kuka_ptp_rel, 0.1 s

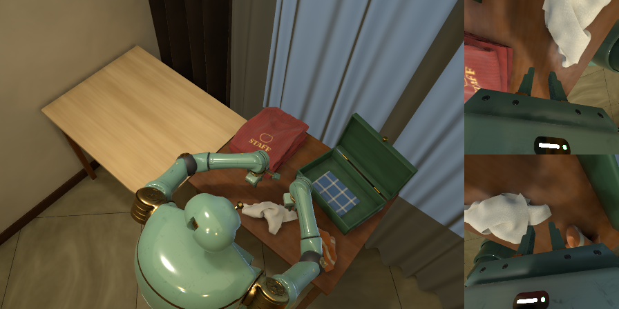R joints 53 13 -51 78 85 -124 46, 523 -100 107, 5 0 -100, 67 -74 3, 29. L joints 62 20 -63 88 95 -121 8, 509 94 145, 10 0 -100, -100 0 -10, 29. Torso joints 369. Base. Camera -198 -285 1615, 43 32 -84, 61 -79 2

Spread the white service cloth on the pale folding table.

R: PTP_REL {A1 -0.82, A2 -0.63, A3 1.11, A4 -1.25, A5 -1.72, A6 0.66, A7 2.01}
